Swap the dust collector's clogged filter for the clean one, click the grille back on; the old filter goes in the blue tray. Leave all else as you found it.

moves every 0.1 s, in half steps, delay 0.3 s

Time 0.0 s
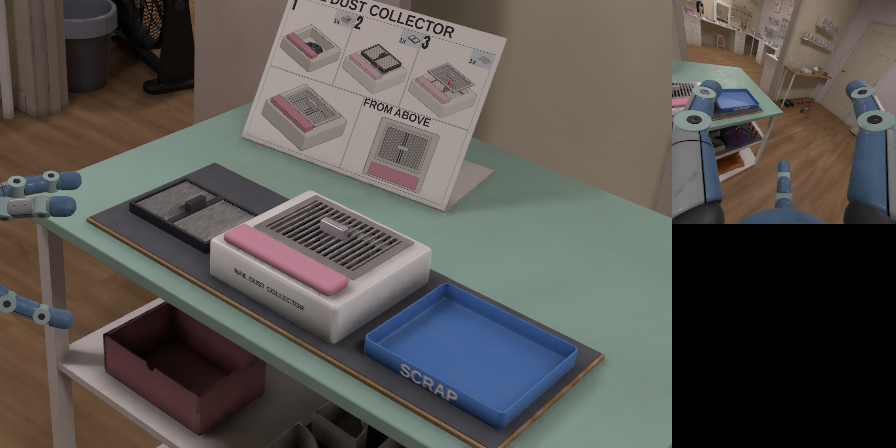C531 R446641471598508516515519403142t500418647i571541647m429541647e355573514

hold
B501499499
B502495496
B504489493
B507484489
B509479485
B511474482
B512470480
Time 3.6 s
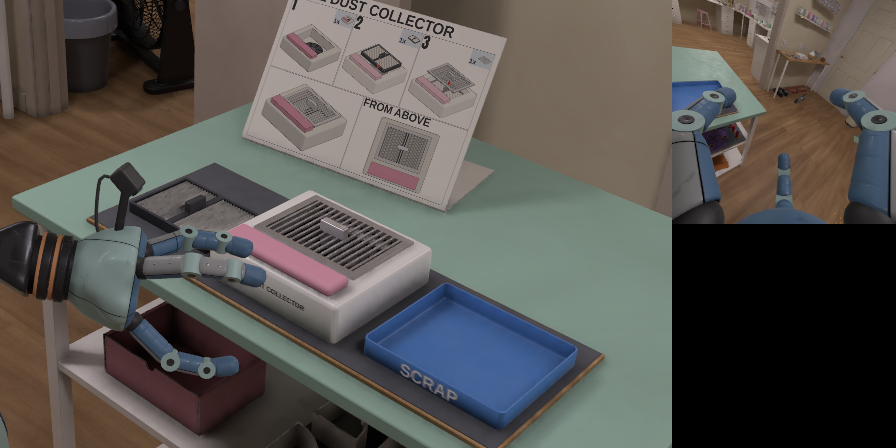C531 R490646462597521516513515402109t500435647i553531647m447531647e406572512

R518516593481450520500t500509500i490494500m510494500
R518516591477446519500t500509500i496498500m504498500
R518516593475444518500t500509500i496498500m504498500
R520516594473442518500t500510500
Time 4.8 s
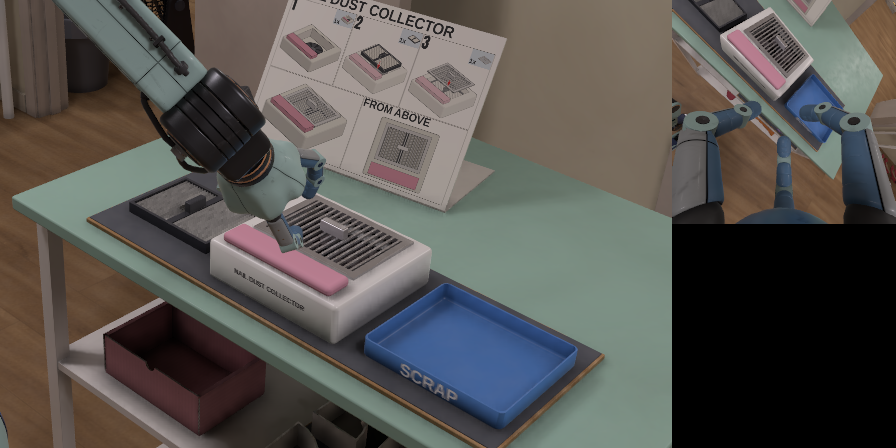C531 R499659525520577561597495475056t500461646i530517646m470517646e413574517

R516516599469448492500
R516516601471450491500
R514516599474456489500
R514518599476458488500
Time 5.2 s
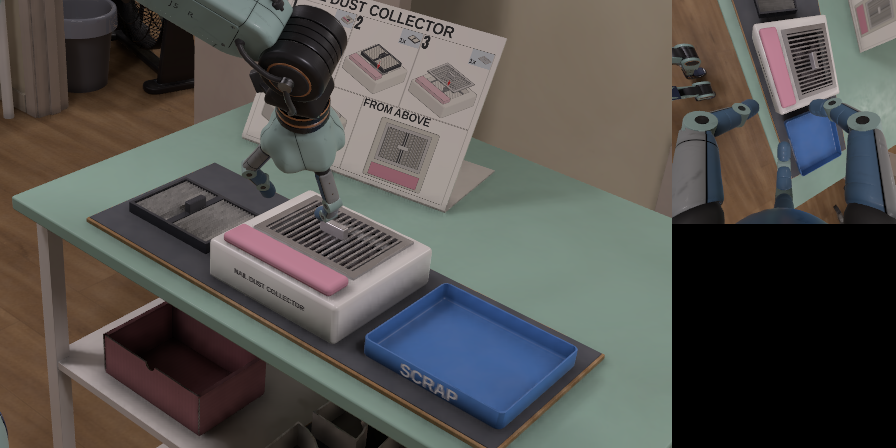C531 R502663546498591542598492520065t500460646i535520646m465520646e421577522

R514520600479460486500
R516526599481464487500
R520540592485468488500
R525556583486474490500
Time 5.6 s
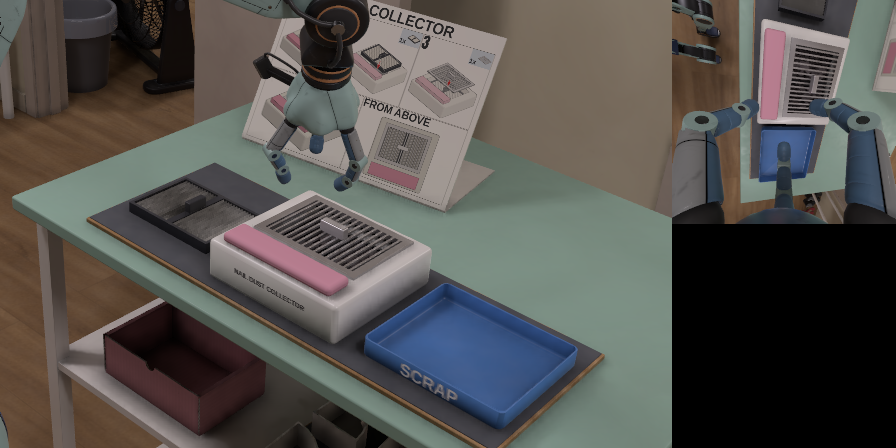C531 R506667568495597522584492554065t500460646i535520646m465520646e429582530

R526568562485480494500
R524572545486484497500
R518558527490490498500
R512536511492494498500
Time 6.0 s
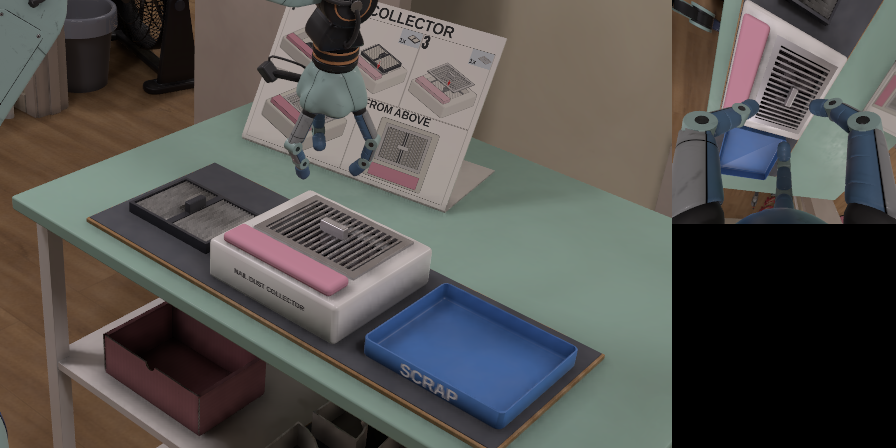C531 R510677586499600508569495572065t500460646i535520646m465520646e438592542

R505518503
hold
hold
hold
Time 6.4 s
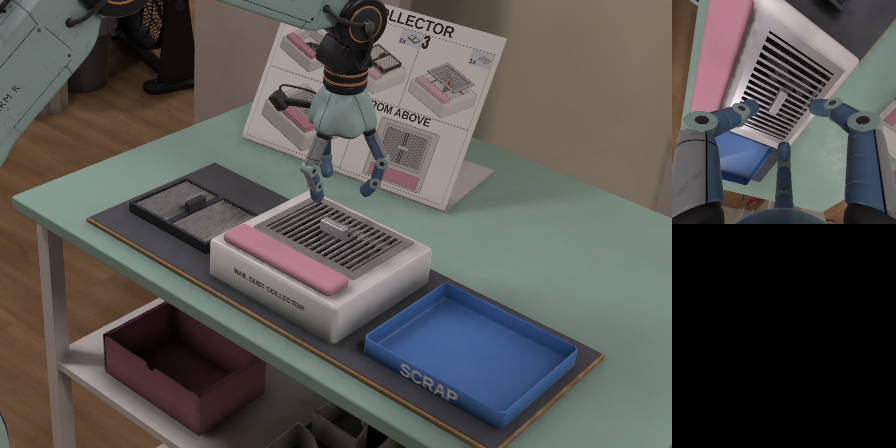C531 R514688591500600500563501577065t500460646i535520646m465520646e443598547

hold
hold
hold
R500514498t500511500i490494500m510494500
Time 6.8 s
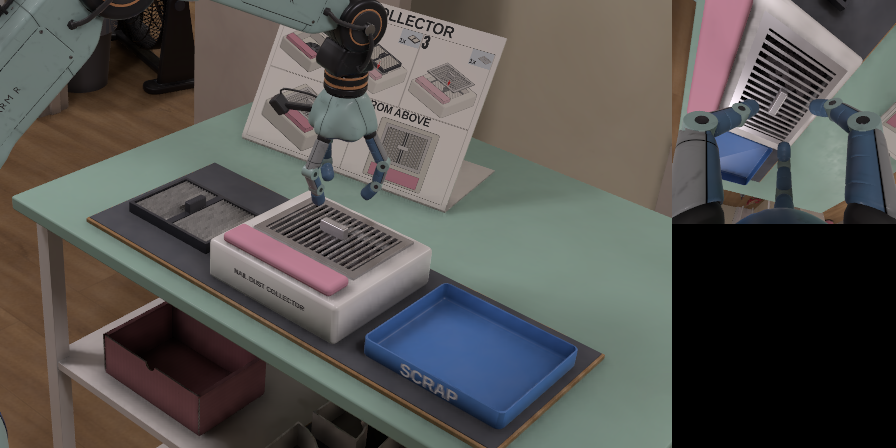C531 R514689591500600500563500577065t500460646i535520646m465520646e443598547

R501530494
R504548493498502500500t500512500i490494500m510494500
R504558493t500512500i490494500m510494500
R501550496t500511500i490494500m510494500
R500536498t500512500i490494500m510494500
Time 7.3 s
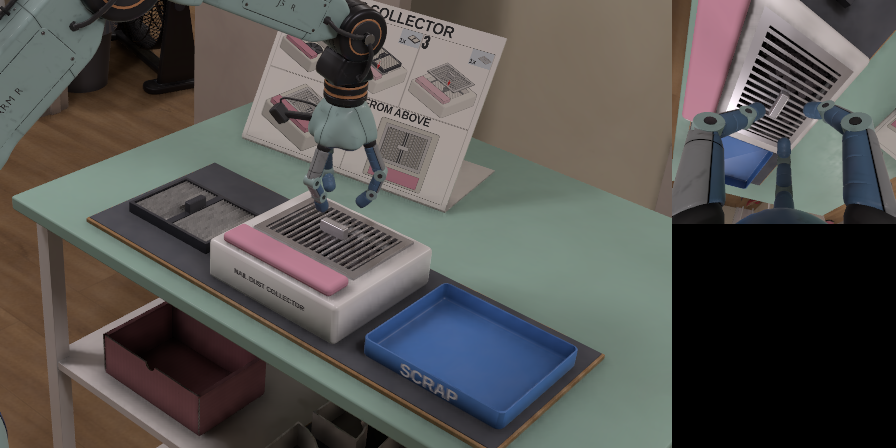C531 R514695590500600499564500577045t500470646i526515646m474515646e445600548

R500520500t500510500i490494500m510494500
Rt500507497i490494496m510494496
Rt500519489i478487484m522487484
Rt500529479i468480470m532480470
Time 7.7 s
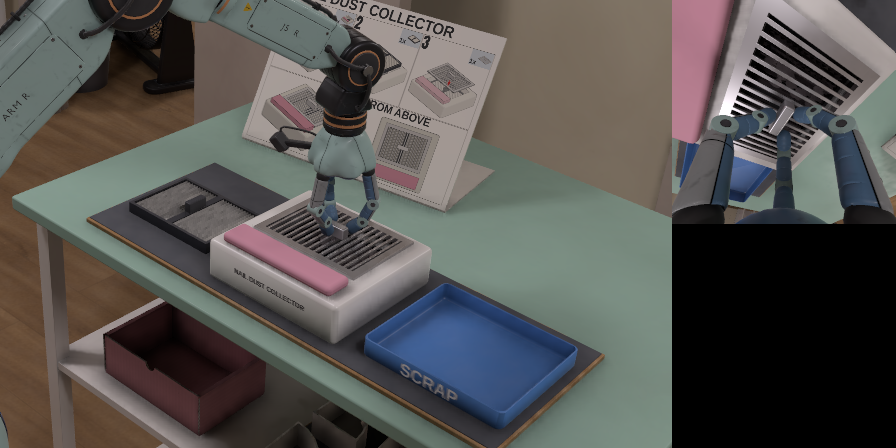C531 R514703590500600499564501577021t500482647i516509647m484510647e447602549

Rt500531478i472480473m528480473
Rt500533477i476479478m523479478
Ri477478478m522478478
Rt500532478
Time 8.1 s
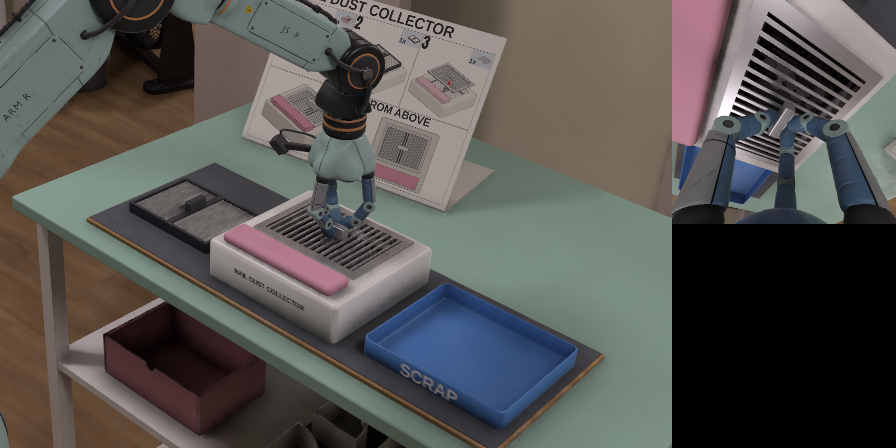C531 R514703590500600499564501577007t500484645i505508642m495508642e447602549

Ri478477477m522477477
hold
hold
Ri479477477m521477478
hold
Rt500533477i480477478m520476479
hold
hold
Rt500533476i481476479m518476479
hold
R498496500i482476480m517476480
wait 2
R498494500t500534475i483475480m516475481
R498490500
R498488500i484475481m515475482
R500490500
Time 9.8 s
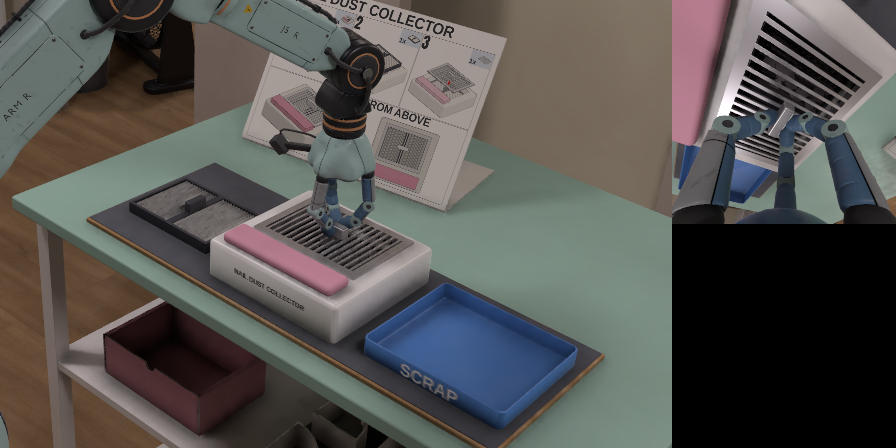C531 R514703590500600499564501577007t500484646i506507642m495507642e446602549

R500492500i485475481m514475482
R500488500
R500484500t500535474i486474482m513474483
R500482500
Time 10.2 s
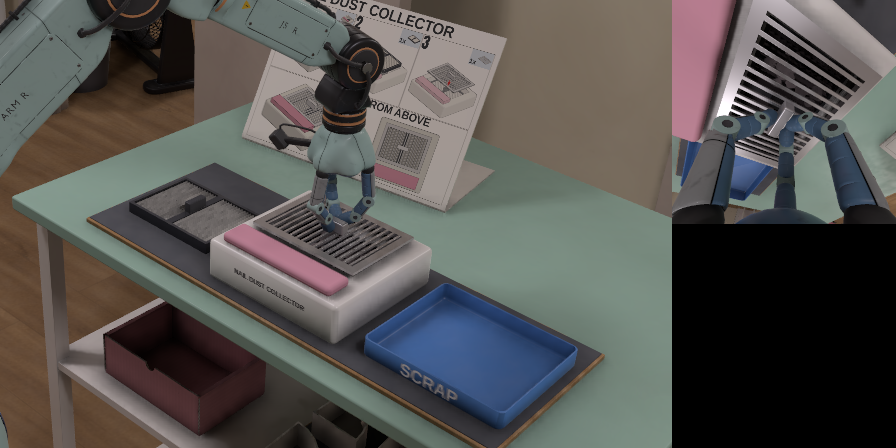C531 R514701590500600499564500577007t500483646i506507642m495507642e446601548

R500484500i487474483m512474483
R498484500
hold
R500496500t500531480i473481472m527481472
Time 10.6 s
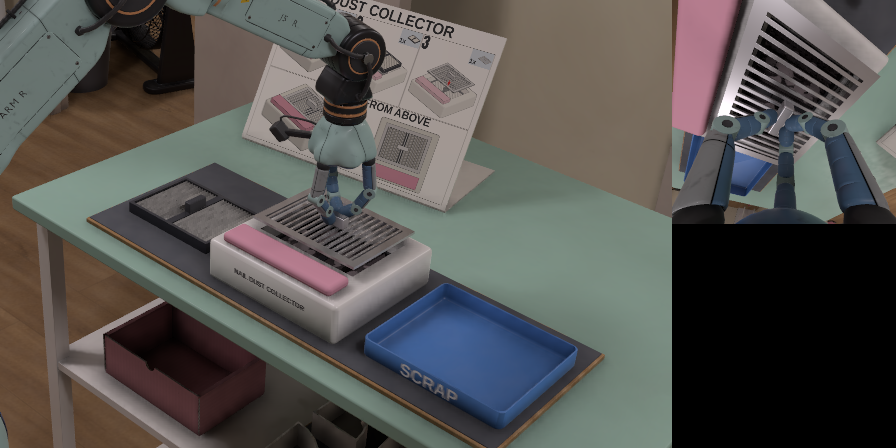C531 R514697590500600499564500577007t500483646i505507642m494507643e445600548

hold
hold
hold
R499504498502500499500
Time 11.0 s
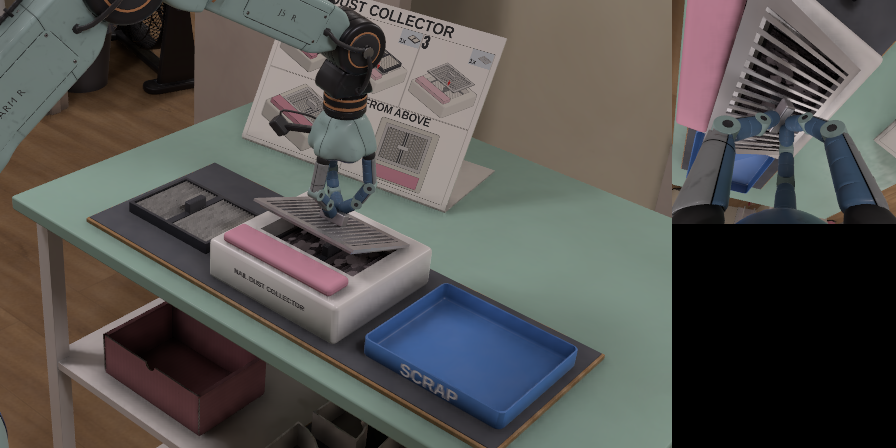C531 R514696590500600499564500577006t500487644i505508643m494508643e445600548

R499506498505500495500
R497508495510500492500
R495510495513498489500
R495510495516498487500
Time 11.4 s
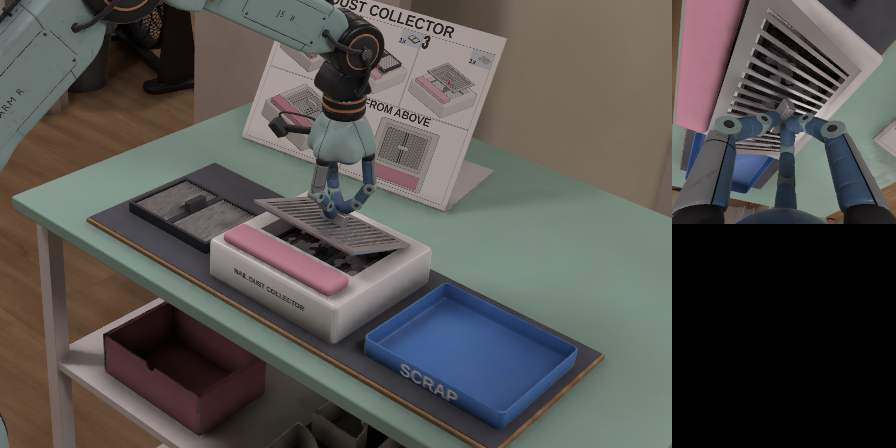C531 R514696590502600502564497577006t500487644i505508643m494508643e444598547

R495512495516500487500
R497512495513500489500
R499510498511500490500
R499508498508500494500
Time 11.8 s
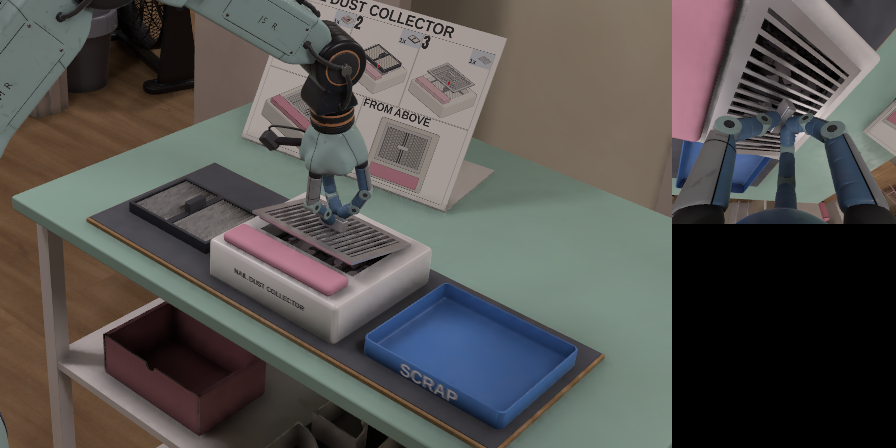C531 R513699589511598513563483576006t500487644i505509643m495509643e440593543

R499504498503500495500i474479471
hold
R500500500500500500500m527479471
hold
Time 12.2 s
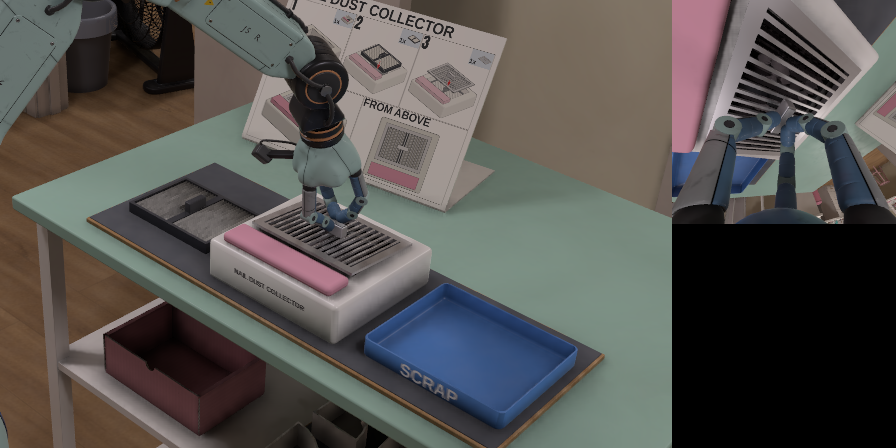C531 R513700588517597520561474575006t500487644i505509643m495509643e437591541

hold
R500502500t500528482i473480472m527480472
Rt500519488i482485482m519485482
Rt500500498i501497497m499497497
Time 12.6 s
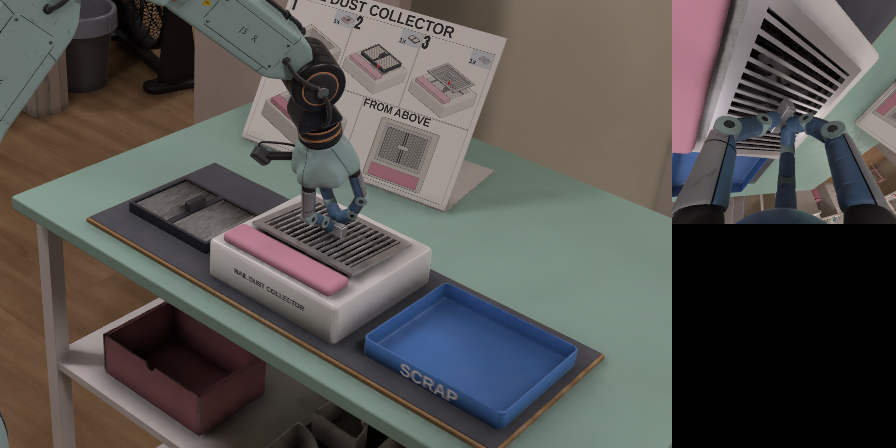C531 R513700588518596520561473575006t500487644i505509643m495509643e437591541

Rt500487502i516506503m484506503
Rt500484503i518507504m482507504
Rt500485503i517506504m483506504
Rt500494501i510502502m491502502
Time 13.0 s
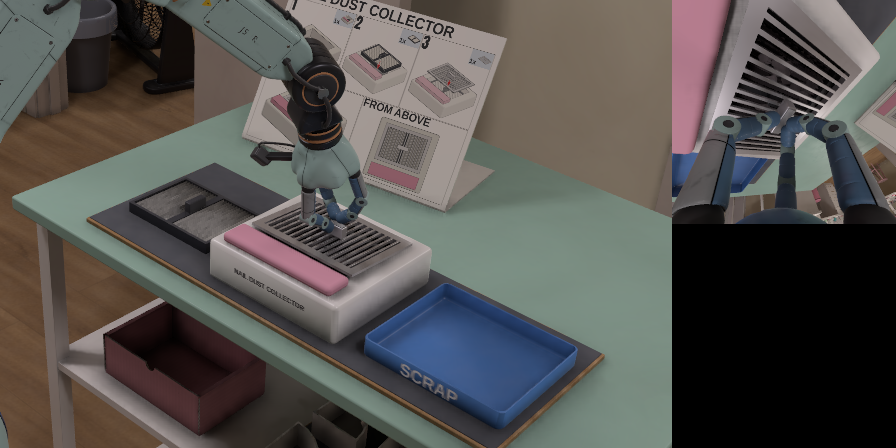C531 R513701588517596520561474575011t500484644i507509642m492509642e438591541

Ri504500501
Rt500501500
R502500500500500502500
R501500502497500503500
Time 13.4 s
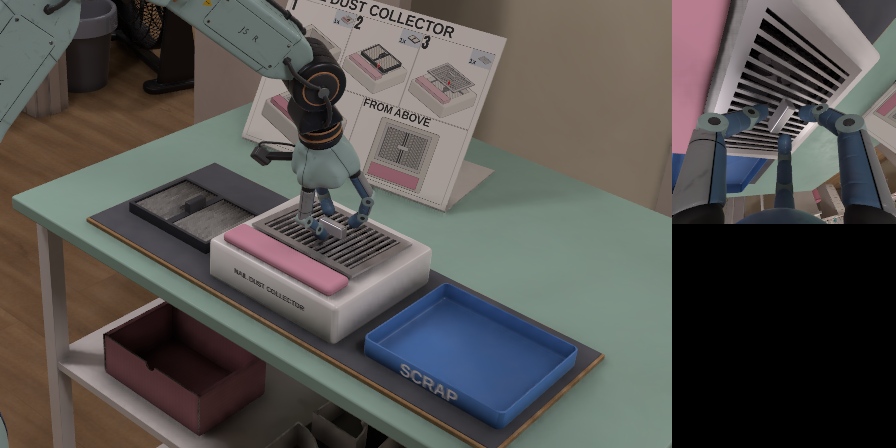C531 R513700588517597520561474575040t500471646i524514646m476514646e438591541

R501500504492500506500
R501500504489500510500
R505500505484500513500
R505504503482500516500
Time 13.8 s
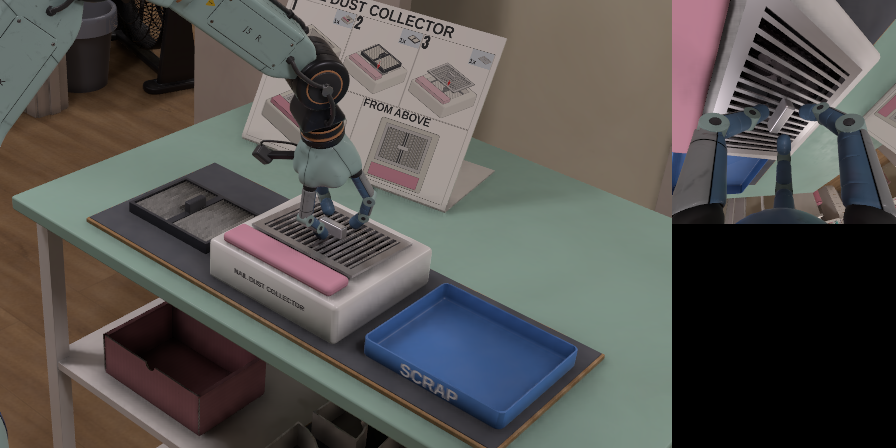C531 R513700589515597517562478575040t500472646i524514647m476514647e439592542

R503506503479500517500
R501506502481502518500
R501506502484502515500
R501506502489500510500
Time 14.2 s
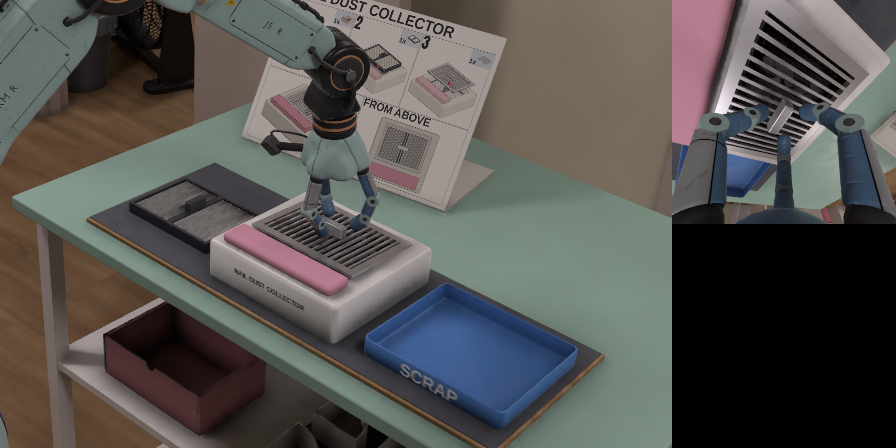C531 R514701589504600504563495577040t500472646i524514647m476514647e444598547

R500504502495500505500
hold
hold
hold
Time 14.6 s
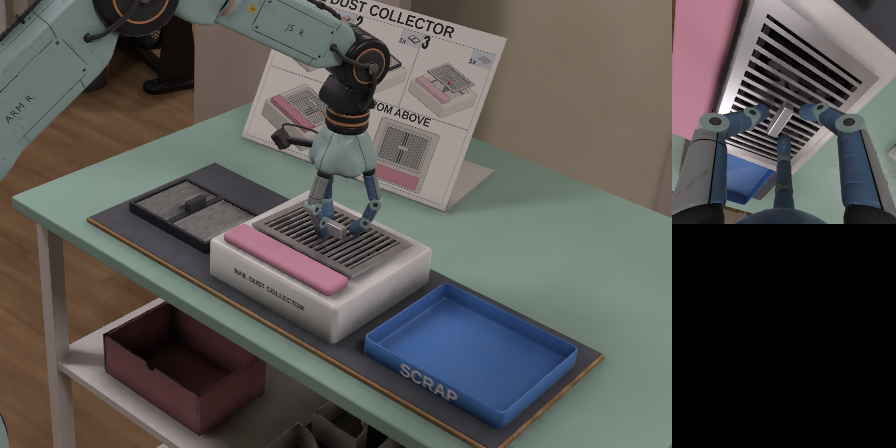C531 R514702589496600495564507577040t500472646i524514647m476514647e448604550

hold
R502502500
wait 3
R500502500t500511500i489494500m510494500
R502502499
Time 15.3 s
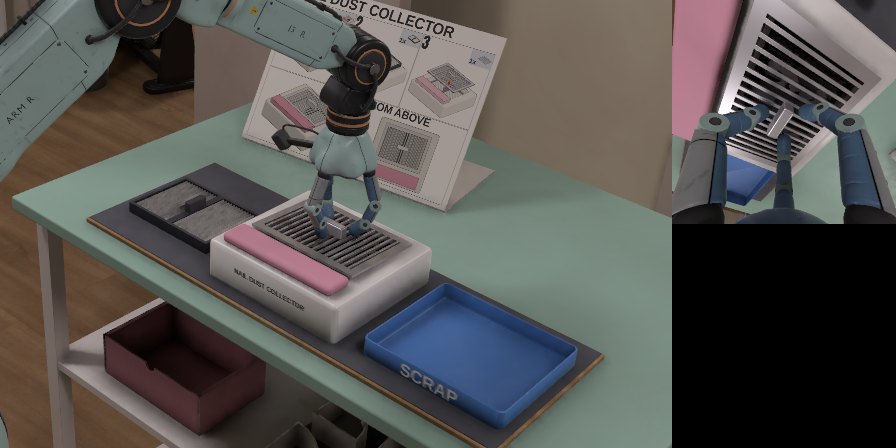C531 R514702589496600495564507577040t500472646i524514647m476514647e448604550

Rt500512500i489493500m511494500
Rt500504498i494496497m505497497
Rt500515492i482489488m518490488
Rt500526483i470482474m530482475
Rt500531479i468480470m532480471
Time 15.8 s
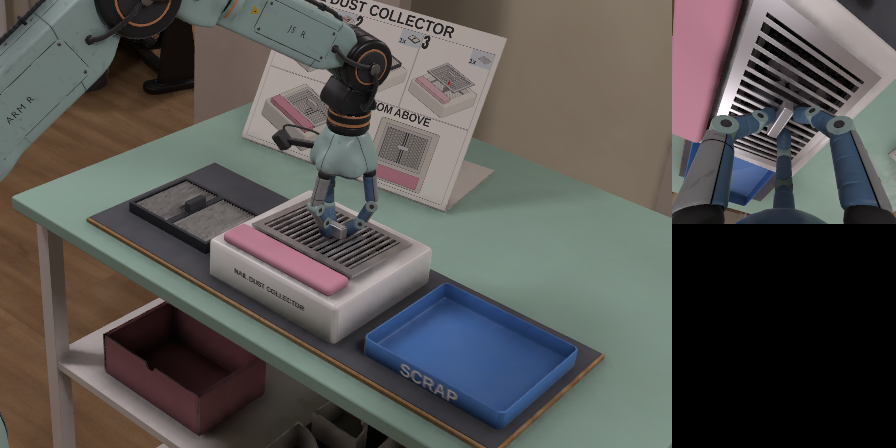C531 R514702589496600495564507577019t500482647i515509647m485509647e448604550

Rt500531479i476481477m523481478
Rt500532478i473480473m526480474
Rt500530480
hold
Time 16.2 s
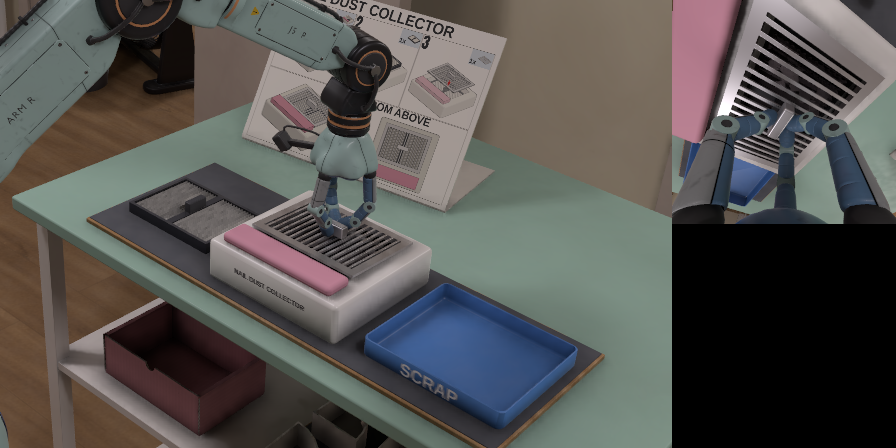C531 R514703589496600495564507577007t500484645i506508642m495508641e448605550

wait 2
R500496500
R500492500
R500488500500500498500
R500486500
R498484500502500499500
